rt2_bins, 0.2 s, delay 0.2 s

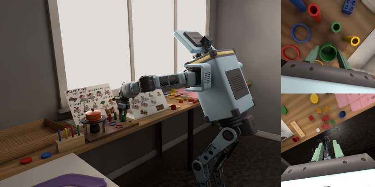R 377 -350 320, 0 0 -100, -26 -97 0, 31. L 528 497 51, 17 5 -99, 33 -94 1, 59. Base. Camera -681 1475 584, 70 -68 -22, -70 -71 -4

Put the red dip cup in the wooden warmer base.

0 128 128 128 128 128 128 183 123 102 144 128 131 111 112 128 128 128
